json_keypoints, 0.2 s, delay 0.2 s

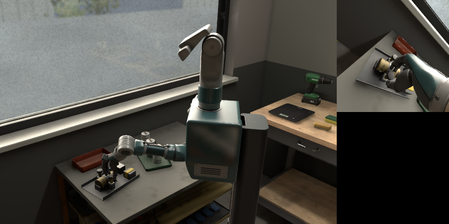R 501 -291 902, 1 0 -100, 82 -57 1, 35, tips 15 22 124, 24 71 125, 6 72 125, -10 40 66, -21 39 60. Base. Camera 31 973 1800, 14 -91 -39, -99 -16 1
{"arm": {"points": [499.4, -290.3, 1022.3, 478.2, -275.0, 902.0, 523.0, -306.1, 902.5], "thumb": [15.2, 22.0, 124.2], "index": [23.7, 71.2, 124.9], "middle": [6.1, 71.8, 124.8], "ring": [-9.7, 40.0, 66.1], "little": [-21.5, 38.7, 59.7]}, "base": [0.0, 0.0, 0.000]}

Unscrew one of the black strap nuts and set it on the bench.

{"arm": {"points": [500.7, -288.5, 1017.4, 495.0, -262.9, 897.2, 506.0, -316.2, 897.6], "thumb": [15.4, 21.8, 124.0], "middle": [6.0, 71.1, 124.7], "ring": [-9.7, 39.9, 65.5], "little": [-21.3, 38.6, 59.7]}}
